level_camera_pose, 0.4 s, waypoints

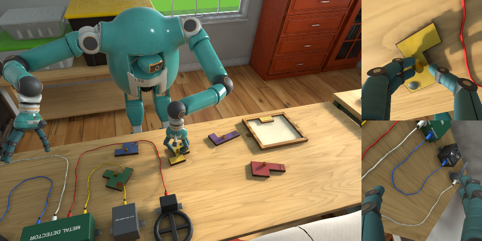R -537 629 516, -12 82 -55, -38 -55 -74, 126, tips 0 -75 146, 12 74 147, -12 74 147. L -12 786 667, 0 100 1, -99 0 14, 22, tips 0 20 145, 12 -19 146, -12 -19 147. Base. Camera 1537, 0 67 74, 100 -1 0
R366657379488582445462445426126t500500500i500500500m500500500 L497697417500600501401500514022t500500500i500500500m500500500 B500500500

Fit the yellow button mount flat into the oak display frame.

L497697417500600501401500514009t500492500i500507500m500507500
